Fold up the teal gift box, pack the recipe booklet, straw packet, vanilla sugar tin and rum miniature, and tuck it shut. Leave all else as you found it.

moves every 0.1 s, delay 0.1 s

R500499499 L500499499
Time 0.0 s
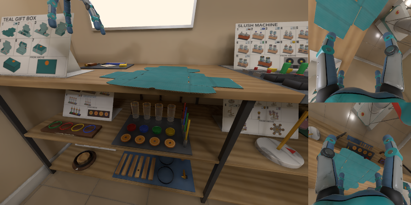C527 R523470291501600500413501549126t500427623i572500623m500572623r428500623e581428249 L448488345500600500588500452126t500573623i573500623m500427623r427500623e389447306 E529527

Lt500493503i496500502m500504502r504500502
Lt500469509i483500506m500517506r517500506
Lt500442506i464500509m500536509r536500509
Lt500424491i455500506m500545506r545500506
Lt500434480i459500502m500541502r541500502
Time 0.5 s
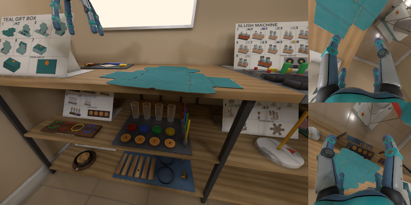C527 R523470291501600500413501549126t500427623i572500623m500572623r428500623e581428249 L448488344500600500588500452070t500531632i552500630m500448631r448500630e389447306 E529527

hold
Li493500500m500507499r507500499
Lt500496497i498500499r502500499
Lt500501500i495500493m500508493r504500493
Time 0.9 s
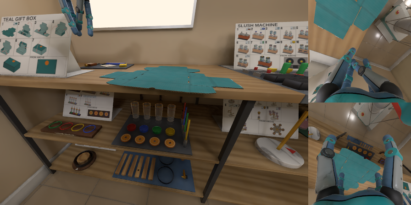C527 R523470291501600500413501549126t500427623i572500623m500572623r428500623e581428249 L448488344500600500588500452000t500482615i522500632m500475632r479500631e389447306 E529527

Lt500508505i491500478m500510477r507500479
Lt500516508i498500465m500506465r502500465
Lt500517508i505500470m500503467r496500470
Lt500515507i509500481m500505476r492500481
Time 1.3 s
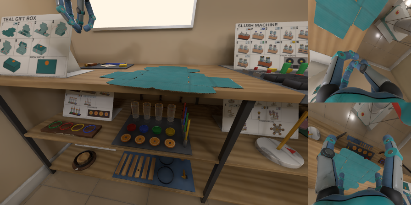C527 R523470291501600500413501549126t500427623i572500623m500572623r428500623e581428249 L448488344500600500588500452000t500489618i512500605m500479611r487500605e389447306 E529527

Lt500505502m500499488r497500492
Lt500503501i503500496m500498495r497500496
Lt500500499m500500498
Lt500486487m500506502
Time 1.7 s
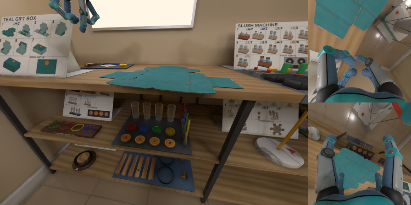C527 R523470291501600500413501549126t500427623i572500623m500572623r428500623e581428249 L448488344500600500588500452004t500499623i519500592m500482592r482500591e389447306 E529527

Lt500485486m500502503r499500500
Lt500487486m500493506
Lt500492488m500491507
Lt500494489m500491506
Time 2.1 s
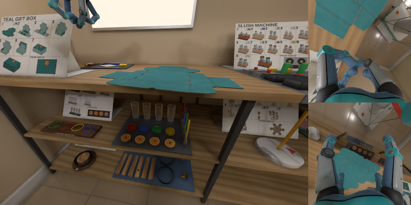C527 R523470291501600500413501549126t500427623i572500623m500572623r428500623e581428249 L448488344500600500588500452000t500484608i519500591m500481596r481500591e389447306 E529527

Lt500494488m500491506
Lt500494487m500491506
Lt500494486m500491506
Lt500494485m500491505
Lt500494484
Lt500494484m500491505
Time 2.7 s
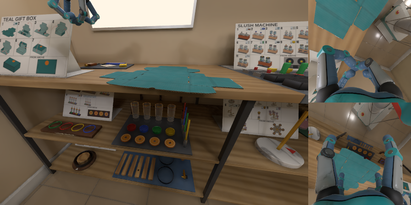C527 R523470291501600500413501549126t500427623i572500623m500572623r428500623e581428249 L448488344500600500588500452000t500482602i519500591m500477593r481500591e389447306 E529527

Lt500494487
Lt500494487m500492505
Lt500495487m500492505
L499498499t500495486m500492505
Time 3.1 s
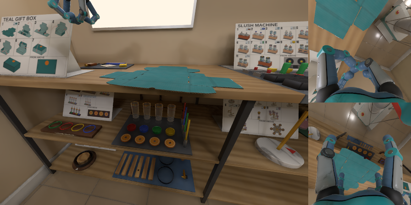C527 R523470291501600500413501549126t500427623i572500623m500572623r428500623e581428249 L448488344500600500588500452000t500481599i519500591m500472591r481500591e389447306 E529527

L499497499t500495486m500493505
Lt500496489m500496504
Lm500497504
hold
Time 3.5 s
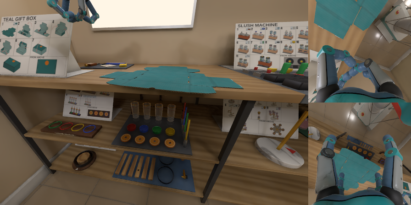C527 R523470291501600500413501549126t500427623i572500623m500572623r428500623e581428249 L448487344500600500588500452000t500479593i519500591m500467593r481500591e388447306 E529527

hold
Rt500501501 Lm500498504
Rt500512505i493500503m500493503r507500503 Lm500497504
Rt500541509i474500508m500474508r526500508 Lm500497504
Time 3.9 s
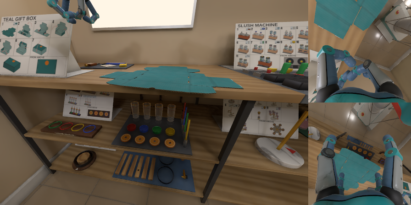C527 R523470291501600500413501549126t500430625i571500624m500571624r429500624e581428249 L448488344500600500588500452000t500477585i519500591m500464599r481500591e389447306 E529527

Rt500566502i455500508m500455508r545500508 Lm500497504
Rt500579484i455500504m500455504r545500504 Lm500497504
Rt500560477i470500501m500470501r530500501 Lm500497503
Lm500497503
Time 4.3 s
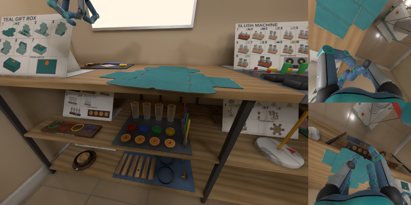C527 R523470291501600500413501549001t500513619i527500632m500527632r473500632e581428249 L448488344500600500588500452003t500477585i519500591m500460604r481500591e389447306 E529527

Rt500512491 Lm500496503
Rt500500499i494500497m500490496r506500497 Lm500496503
Rt500493504i492500486m500488485r508500486 Lm500496503
Rt500486507i495500470m500489470r505500470 Lm500496503
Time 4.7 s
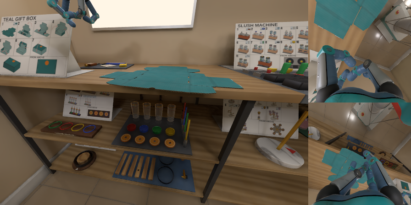C527 R523470291501600500413501549000t500518614i516500627m500521629r484500627e581428249 L448488344500600500588500452008t500477585i519500591m500456607r481500591e389447306 E529527

Rt500483509i502500464m500497463r498500464 Lm500496503
Rt500486508i506500476m500496471r494500476 Lm500496503
Rt500493504i506500489r494500489 Lm500496502
Rt500495502i504500498m500503496r496500498 Lm500496502
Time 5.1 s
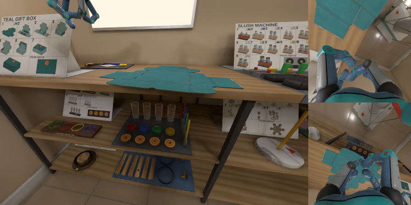C527 R523470291501600500413501549000t500504621i517500594m500518595r483500594e581428249 L448488344500600500588500452013t500477585i519500591m500451611r481500591e389447306 E529527

Ri503500497m500502497r497500497 Lm500496502
Rt500510490m500494502 Lm500496502
Rt500514487i501500498m500494502r499500498 Lm500495502
Rt500513487m500504505 Lm500495502
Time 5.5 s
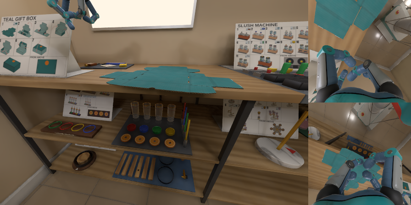C527 R523470291501600500413501549000t500511615i519500591m500515595r481500591e581428249 L448488344500600500588500452018t500476585i519500591m500446613r481500591e389447306 E529527

Rt500509488m500509506 Lm500495502
Rt500506489m500509506 Lm500495501
Rt500506489m500510506 Lm500495501
Rt500506488m500509506 Lm500495501
Rt500506486m500509506 Lm500495501
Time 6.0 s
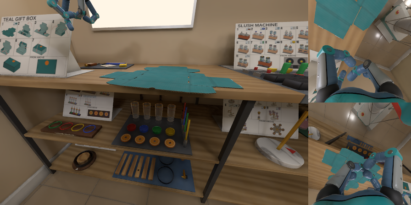C527 R523470291501600500413501549000t500517606i519500591m500521596r481500591e581428249 L448488344500600500588500452026t500476585i519500591m500437616r481500591e389447306 E529527

Rt500506485m500509506 Lm500495501
Rt500507484m500509506 Lm500495500
Rt500507484m500509506 Lm500495500
Rt500506487m500509506 Lm500495500
Rt500506487m500509506 Lm500495500
Rt500506486m500508505 Lm500495500
Rt500505485m500508505 Lm500495500
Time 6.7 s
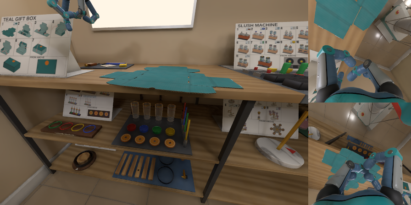C527 R523470291501600500413501549000t500518601i519500591m500524592r481500591e581428249 L448488344500600500588500452035t500477585i519500591m500428616r481500591e389447306 E529527

R499498499m500508505 Lm500495499
R499497499t500505488m500508505 Lm500495499
Rt500505488m500507505 Lm500495499
Rt500505487 Lm500495499
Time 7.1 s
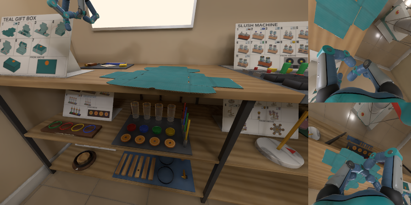C527 R523469291501600500413501549000t500519597i519500591m500529590r481500591e581428249 L448488344500600500588500452041t500476585i519500591m500422616r481500591e389447306 E529527

Rt500504488 Lm500495499
Rm500503504 Lm500495498
Rm500502504 Lm500495498
Lm500495498
R500500499m500502504e501498500 L500499499m500495498e499496499
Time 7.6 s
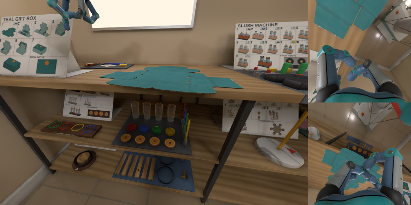C527 R523469291501600500413501549000t500521593i519500591m500533593r481500591e581428249 L448488344500600500588500452049t500476585i519500591m500414614r481500591e389447306 E529527

Re502495500 Lm500495498e499493499
Re502494501 L500499499m500495497e499492499
Re502494501 Lm500495497e499491499
Re502494501 Lm500495497e499490499
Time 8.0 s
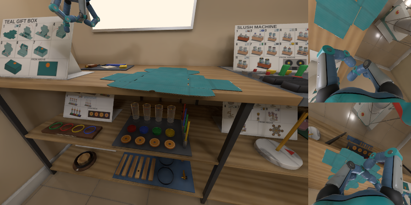C527 R523473291501600500413501549000t500521593i519500591m500533593r481500591e582429250 L448491344499600500588500452055t500476585i519500591m500408611r481500591e388447306 E529527

Re502492501 Lm500496497e499489499
Re502491501 Lm500497497e499487499
Re502490502 Lm500498498e499485500
Re502489502 L500500500e499484500
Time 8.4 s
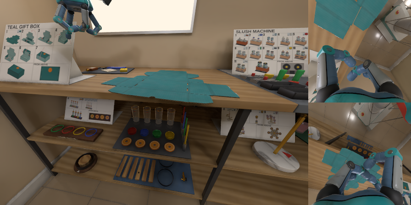C527 R523479291501600500413501549000t500520593i519500591m500533593r481500591e583431250 L448497344499600500588500452059t500477585i519500591m500404608r481500591e388448305 E529527

Re502489502 Le499484500
Re501489502 Le499484500
Re501489502 Le500483500
Re501489502 Le500484501
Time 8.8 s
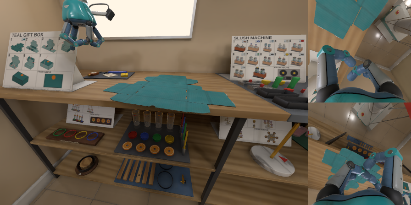C527 R523489291501600500413501549000t500521593i519500591m500533593r481500591e583435251 L448507345500600499587500452060t500477585i519500591m500403607r481500591e388449306 E529527

Re501489502 Le500484501
Re501489502 Le500485501
Re500490502 Le501485502
Re500490502 Le501486502
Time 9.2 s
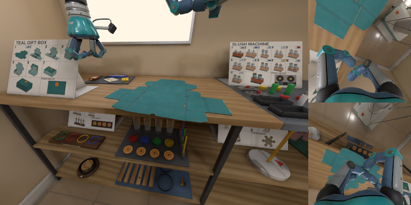C527 R523497291501600500413501549000t500521593i519500591m500533593r481500591e584439252 L448516345500600499588500452060t500477585i519500591m500403607r481500591e388451307 E529527

Re500491503 Le501486502
Re500490503 Le501486502
Re500490503 Le501486503
Re500489503 Le502485503
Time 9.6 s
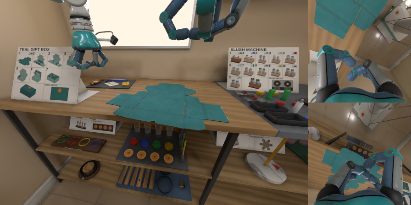C527 R523506291500600500413501549000t500521593i519500591m500533593r481500591e584443253 L448524345499600499588500452060t500476585i519500591m500403607r481500591e389454308 E529527

Re499489503 Le502484503
Re499489503 Le503485503
Re499490503 Le503486504
Re499491502 Le502488503
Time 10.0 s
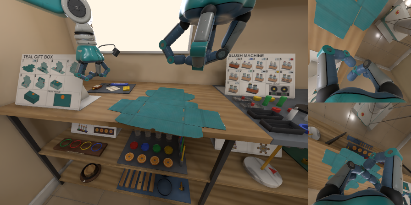C527 R523515291500600500413501548000t500520593i519500591m500533593r481500591e584447254 L448534345500600499587500452060t500476585i519500591m500403607r481500591e390456310 E529527

Re499493502 L500498500e502490503
Re499495502 Le502492502
Re499495501 L500497500e501493502
Rm500502504e499496501 Le500495501
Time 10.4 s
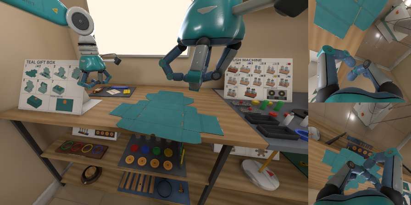C527 R523521291500600500413500549000t500522588i519500591m500534595r481500591e583451255 L448539345500600499587500452060t500477585i519500591m500403607r481500591e391459311 E529527

Rm500502504
R500498500m500503504e500499501 Le500498500
Rm500503504
Rm500503504
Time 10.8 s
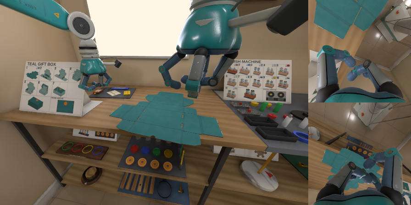C527 R523523291500600500413500548000t500523585i519500591m500537600r481500591e583452255 L448542345500600499588500452060t500477585i519500591m500403607r481500591e391460311 E529527

Rm500503504
Rm500503503
Rm500504503
Rm500504503
R501499499500501500500m500504503
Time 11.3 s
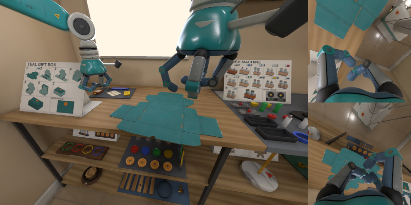C527 R523523291500600500413500548006t500523585i519500591m500542606r481500591e583452255 L448542345500600500587500452060t500477585i519500591m500403607r481500591e391460311 E529527

R503500499500502500500m500504503e505506500
R507502499499504501500m500504503e512513499
R512504499498507503500m500504503e518520498
R516506499498509503500m500504503e523526496
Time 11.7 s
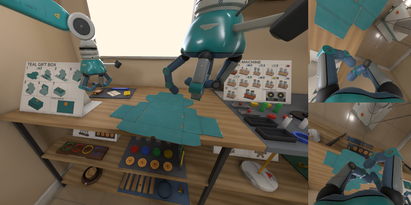C527 R526525291498600498416499554010t500523585i519500591m500547610r481500591e588457255 L448542345500600500587500452060t500477585i519500591m500403607r481500591e391460311 E529527

R522508498498511503500m500504502e527530493
R526511497498514503500m500504502e529533490
R532514497498517502500m500505502e530539487 Le500499500
R537516496498518502500e531542482
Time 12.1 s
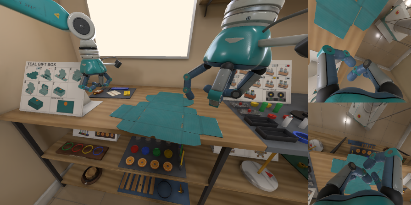C527 R537530290493600496429498570015t500523585i519500591m500552613r481500591e600472250 L448541345500600500587500452060t500477585i519500591m500403607r481500591e391460311 E529527

R541519494497520501500m500505502e531543477
R545522491497522500500m500505502e527545474
R547524488497523498500m500505502e526544469
R548525484496524497500m500505501e522541467
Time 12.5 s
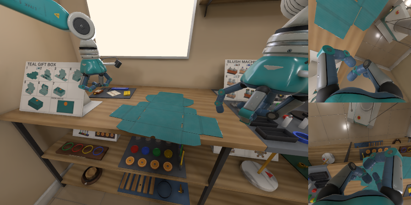C527 R557539287491599495455501589021t500523585i519500591m500558615r481500591e613491239 L448541345500600500587500452060t500476585i519500591m500403607r481500591e391460311 E529527

R548525480495523496500m500505501e519537465
R545524478495522495500m500505501e516533465
R541522477496520495500m500505501e513528466
R536519477496518495500m500505501e510523469
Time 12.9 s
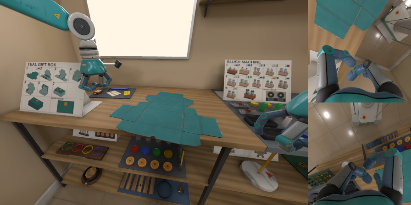C527 R577551278494599490488509599028t500523585i519500591m500565616r481500591e620506223 L448542345500600499587500452060t500477585i519500591m500403607r481500591e391460311 E529527

R530515478496515495500m500505500e507518474
R523511482497511495500m500505500e505513480
R515507487498508497500m500505500e503508486
R508503493499504498500m500505500e501504493
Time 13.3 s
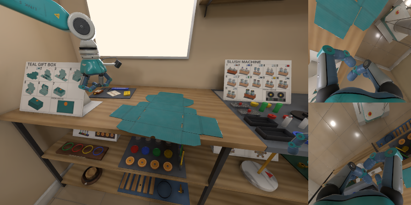C527 R587556270498599487507513599034t500523585i519500591m500571617r481500591e623512214 L448541345500600500587500452060t500477585i519500591m500403607r481500591e391460311 E529527

Rm500505500
R499499499500500500500m500505499
Rm500505499
Rm500505499
R500498500m500505499
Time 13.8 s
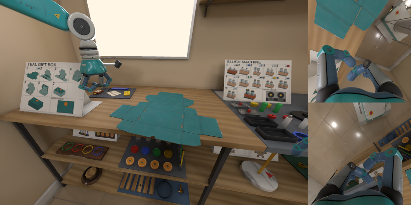C527 R588557270499599486508514599042t500523585i519500591m500578616r481500591e623513213 L448542345500600500588500452060t500477585i519500591m500403607r481500591e391460311 E529527

Rm500505499 L502499498500499499500
Rm500505499 L507499497499499497500
Rm500505498 L514500495497498494500
Rm500505498 L520501493496496491500
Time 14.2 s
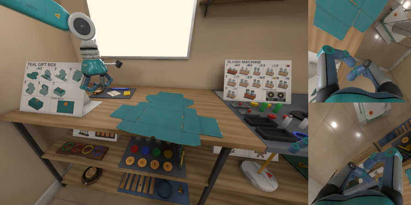C527 R588557270499599486508514599048t500523585i519500591m500585614r481500591e623512213 L452542344504600497588495453060t500477585i519500591m500403607r481500591e392460312 E529527

Rm500505497 L527501491495494488500
Rm500505498 L533500490494492486500e506502505
Rm500505498 L539498489492490484500e509502507
Rm500504498 L544496489490488482500e510504508
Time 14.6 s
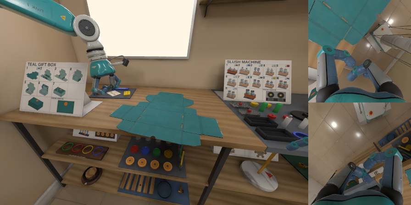C527 R588557270499599486508514599054t500523585i519500591m500591611r481500591e623512213 L467542340525596490590473465060t500477585i519500591m500403607r481500591e395462314 E529527

Rm500505496 L547493490489486480500e511504508
Rm500506496 L550490491488483479500e511506508
L553486494486480478500e513507509
L553483499485477478500e513508509
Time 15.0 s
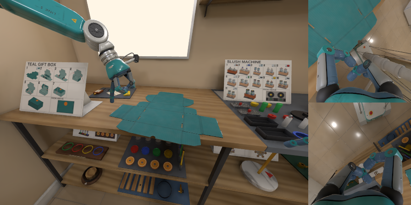C527 R588556270499599486508514599061t500523585i519500591m500598607r481500591e623512213 L490538336556581483582442496060t500476585i519500591m500403607r481500591e400464318 E529527

L551482504483474479500e514508509
Rm500501499 L549482509481472480500e514510509
L545483516480469481500e515512509
L539486522479466482500e518512509
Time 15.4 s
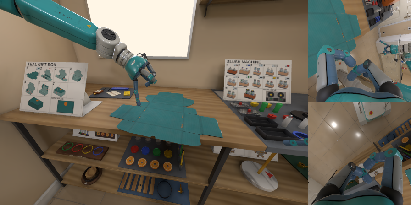C527 R588557270499599486508514599062t500523585i519500591m500599606r481500591e623512213 L512531341582557495553428545060t500477585i519500591m500403607r481500591e407468322 E529527

Rm500501499 L532490527477463484500
L524496530476461487500
L517501530474460488500e517514507
L511506527472459489500e514520505
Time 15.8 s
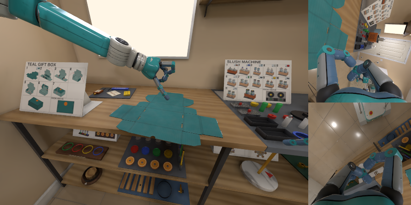C527 R588556270499599486508514599063t500523585i519500591m500600605r481500591e623512213 L524528354586542527500447585060t500477585i519500591m500403607r481500591e415473325 E529527

L504511522469458490500e513522504
L498512515466458490500e510525502
L493515506463459490500e506528500
L489513498462461490500e503528498
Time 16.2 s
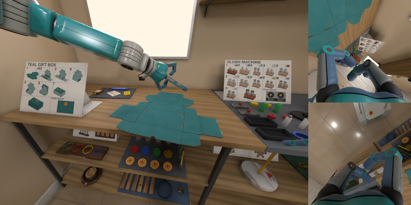C527 R588557270499599486508514599063t500523585i519500591m500600605r481500591e623512213 L523535362567553553440496580061t500477585i519500591m500403607r481500591e419484326 E529527

L484512493464463491500e501529496
L480512491466465495500e501528495
L477514492469468499500e502528494
L475516493473472503500e504527494
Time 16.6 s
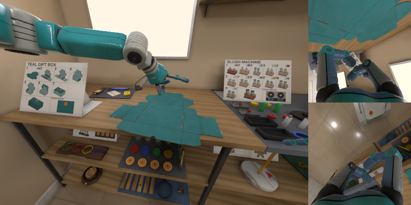C527 R588557270499599486508514599063t500523585i519500591m500600605r481500591e623512213 L515542359544575549410532530060t500477585i519500591m500403607r481500591e420496324 E529527

L473516494477475507500e506525494
L472516494480479510500e508522494
L472515494482482511500e508519495
L473513492483485512500e509517495
